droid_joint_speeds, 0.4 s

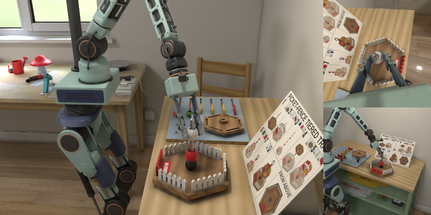R joints 6 30 -34 118 0 9 33, 449 -367 182, 24 -47 -85, -90 -43 -1, 38. Torso joints 398. Base. Camera 445 -1337 701, -9 91 -41, 100 9 -2

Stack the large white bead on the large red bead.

[0.10, 0.19, 0.12, 0.01, 0.06, -0.21, 0.01, 0.79, 0.000, 0.000, 0.000, 0.000]
